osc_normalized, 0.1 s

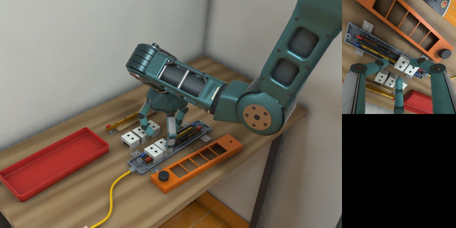R 404 26 57, 0 0 -100, -4 100 0, 57, tips 0 -37 152, 32 19 153, -32 19 153. Base. Camera -174 577 733, 57 -56 -61, -67 -74 5

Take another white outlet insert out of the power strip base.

[-0.001, 0.003, -0.052, 0.000, 0.000, 0.000, 0.22, 0.000, 0.000, 0.000, 0.000, 0.000, 0.000, 0.000, 0.000, 0.000, 0.000, 0.000, 0.000]
